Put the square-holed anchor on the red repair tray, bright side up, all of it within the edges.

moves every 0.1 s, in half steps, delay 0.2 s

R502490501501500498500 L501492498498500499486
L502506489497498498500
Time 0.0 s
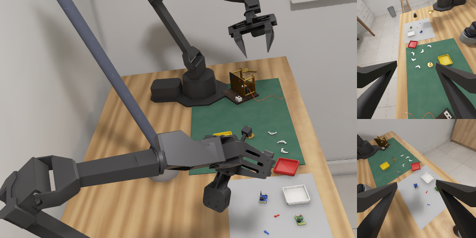C532 R515653440538567563583505444066 L536647558499569428405522522066

L503528474495494501500
L506554455492490502500
L506578439488486505500
L498590420485482505500
L487598407483476506500
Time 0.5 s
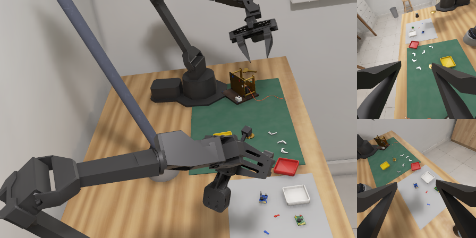C532 R515653439538567563583505445066 L537651555502567426404522518052

L478600399484472507500
L473598396489466507500
L473588396495460509500
L475574395500454507500
L474558413505458507500
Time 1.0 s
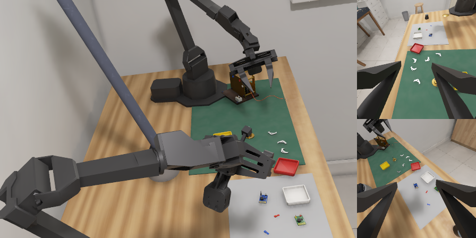C532 R515653439538567563583505445066 L535671535515559421402520497052

L477540436508468507500
L484518451505476503500
L490506462502482501500
L489504468503484502500
L488504470505486503500
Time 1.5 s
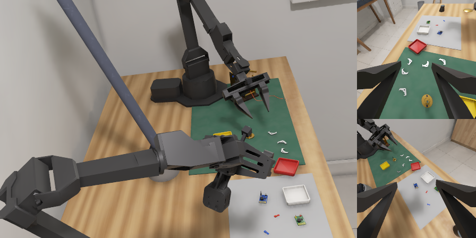C532 R515653439538567563583505445066 L531680523529564428404517476052

L484504468506484506500
L475508460511478509500
L462512450516470516500
L451518446520466525500
L442522448521466528500
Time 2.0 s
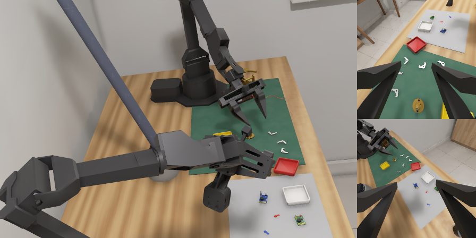C532 R515653439538567563583505445066 L528682518535568435407517467052

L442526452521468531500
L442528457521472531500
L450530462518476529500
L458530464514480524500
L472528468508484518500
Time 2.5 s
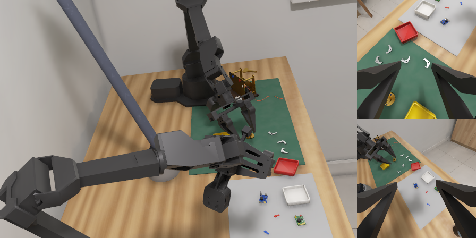C532 R515653439538567563583505445066 L517689510532584456415506448052

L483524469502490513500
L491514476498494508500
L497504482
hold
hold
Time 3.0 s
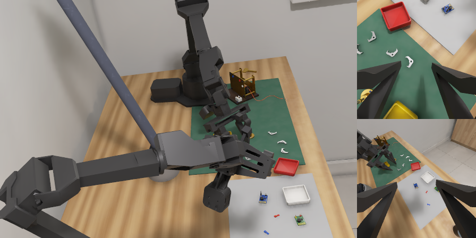C532 R515653439538567563583505445066 L514695507527589463418501442052

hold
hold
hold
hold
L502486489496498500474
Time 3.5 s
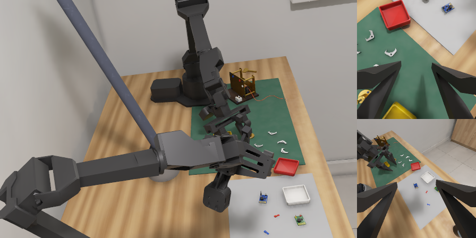C532 R515653439538567563583505445066 L514696506527589463419500442052

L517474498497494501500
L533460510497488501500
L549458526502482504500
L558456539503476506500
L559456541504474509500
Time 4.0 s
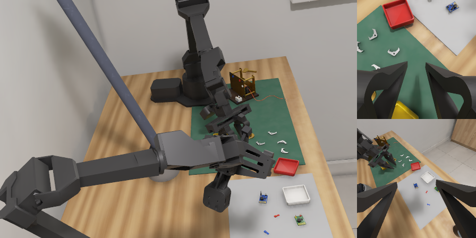C532 R515653439538567563583505445066 L516696508528590466420501439026

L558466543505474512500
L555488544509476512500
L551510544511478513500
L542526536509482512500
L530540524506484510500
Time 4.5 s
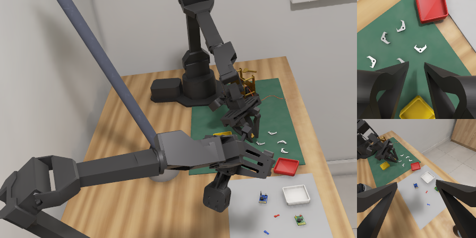C532 R515653439538567563583505445066 L527697519524595480432502427026

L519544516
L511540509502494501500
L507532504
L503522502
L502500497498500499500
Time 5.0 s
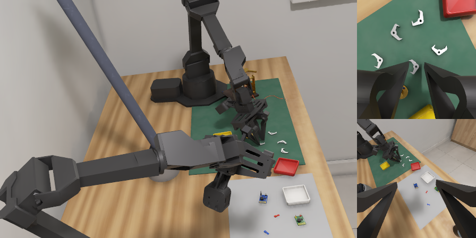C532 R515653439538567563583505445066 L531704523522596485437502422026

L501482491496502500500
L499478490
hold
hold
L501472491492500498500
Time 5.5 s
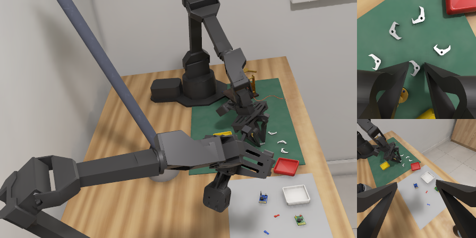C532 R515653439538567563583505445066 L531705523522597485436502423026

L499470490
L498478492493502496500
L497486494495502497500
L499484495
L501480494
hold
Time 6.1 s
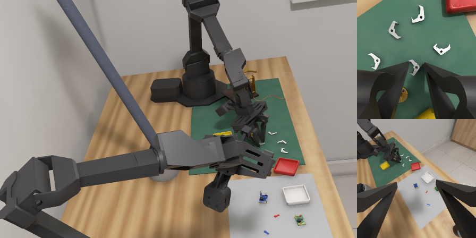C532 R515653439538567563583505445066 L530705523522596485436503423026

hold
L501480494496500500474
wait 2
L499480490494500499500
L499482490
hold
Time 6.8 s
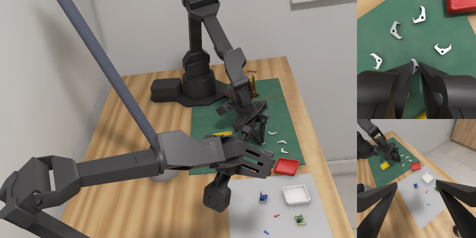C532 R515653439538567563583505445066 L531705523522597485436503423009

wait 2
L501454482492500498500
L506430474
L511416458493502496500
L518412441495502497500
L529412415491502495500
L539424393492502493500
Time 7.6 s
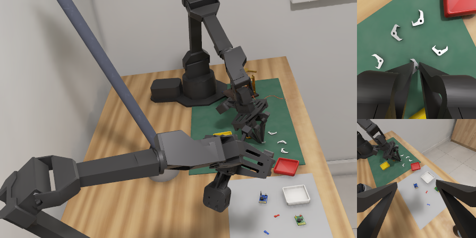C532 R515653439538567563583505445066 L531702522521597487436503423009

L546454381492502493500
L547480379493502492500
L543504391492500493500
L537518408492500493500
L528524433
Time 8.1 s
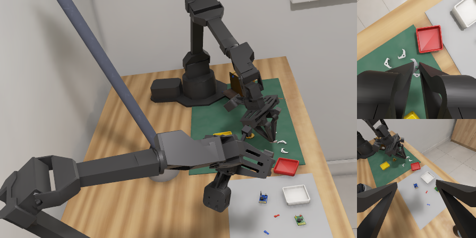C532 R515653440538567563583505445066 L539691502525595483436503423009

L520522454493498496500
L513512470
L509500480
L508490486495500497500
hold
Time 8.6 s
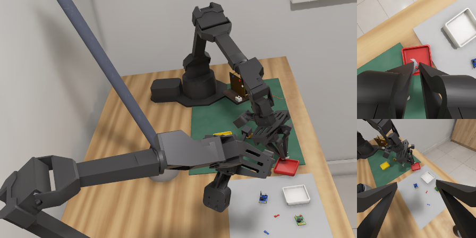C532 R515653440538567563583505445066 L543697492526595481436503423008

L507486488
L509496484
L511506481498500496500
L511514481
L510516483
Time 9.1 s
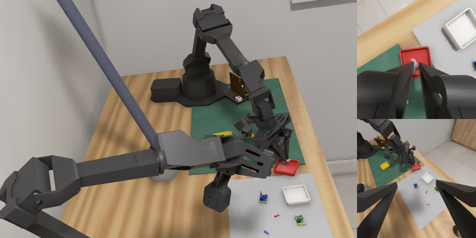C532 R515653439538567563583505445066 L543699491527595481436503423009

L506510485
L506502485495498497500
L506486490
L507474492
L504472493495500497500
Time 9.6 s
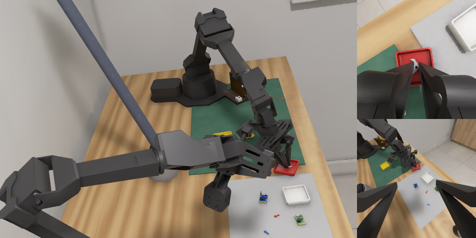C532 R515653440538567563583505445066 L544704490528594482437504422009

hold
hold
L504472493495500497510
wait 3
L505456491492500498500
L505430487490500497500
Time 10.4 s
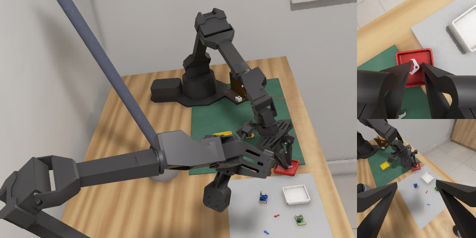C532 R515653440538567563583505445066 L544703490528594482437504422018

L501402487490502497500
L497376489
L490358501
L484352516489502496500
L480354530490500497500
L479364541
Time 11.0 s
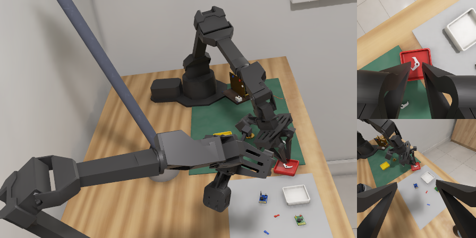C532 R515653440538567563583505445066 L544697491527595484437505423018

L479376543492500498500
L481392540
L485410530
L489430519
hold
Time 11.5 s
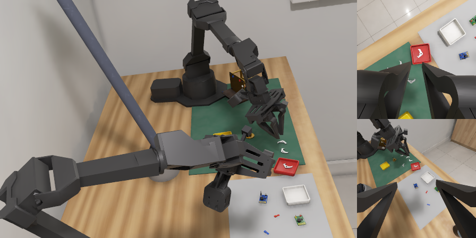C532 R515653440538567563583505445066 L541680498527595483437505422018

hold
hold
hold
hold
hold
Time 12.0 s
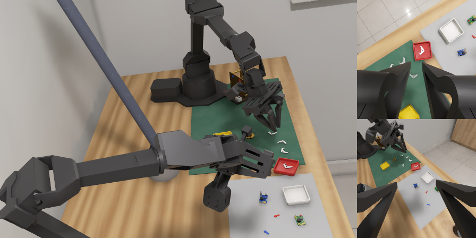C532 R515653440538567563583505445066 L540677500527595483437505422018

hold
hold
hold
hold
hold
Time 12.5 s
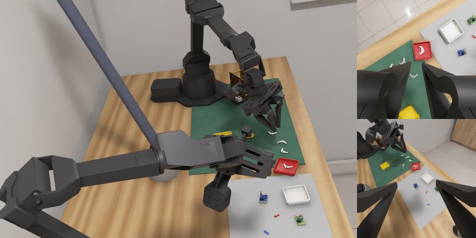C532 R515653440538567563583505445066 L540677500527595483437505422018

done
